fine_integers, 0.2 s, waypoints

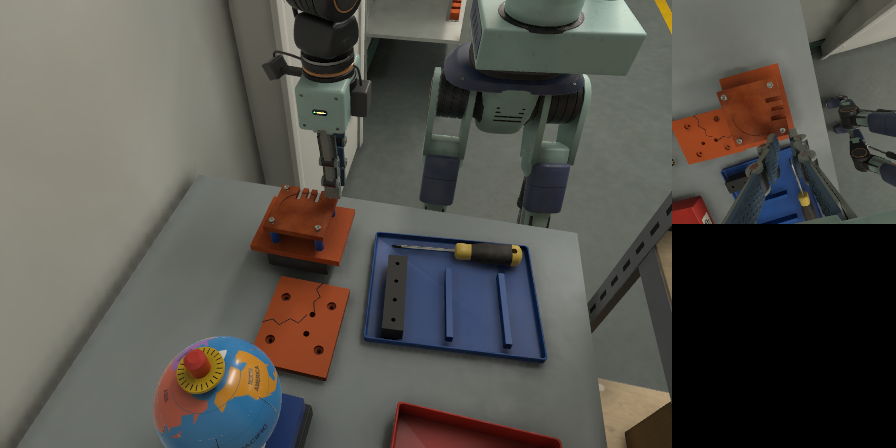R 415 -328 131, 0 1 -100, -100 9 0, 18. Base. Camera 902 -241 589, -65 -12 -75, -15 99 -3
41525,-32840,13066,-21081,23180,125,1770,0,0,0

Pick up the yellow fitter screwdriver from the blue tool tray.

42304,-28900,13766,-20973,23177,36,3968,-42,-5,0
